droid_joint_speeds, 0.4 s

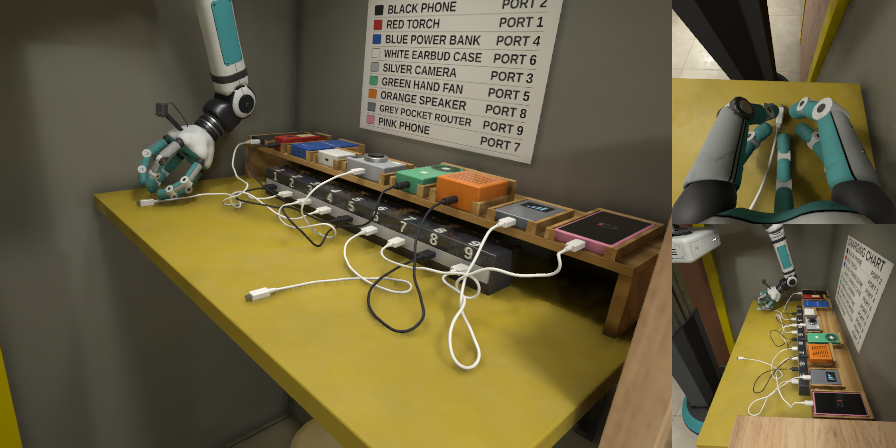R joints -28 84 75 -161 -68 155, 342 239 35, -75 -6 -66, 50 60 -63, 31, tips 0 -24 147, 23 -7 146, 14 19 147, -14 19 146, -23 -8 147. Torso joints 964. Base. Camera 27 -681 300, 62 71 -34, 77 -64 5

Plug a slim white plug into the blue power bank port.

[-0.01, 0.12, -0.12, -0.01, -0.01, 0.01, 0.80, 0.000, 0.000, 0.000, 0.000, 0.000, 0.000, 0.000, 0.000, 0.000, -0.002, 0.004, 0.000, 0.000, 0.000, 0.000, -0.001, 0.000, 0.000, 0.000]
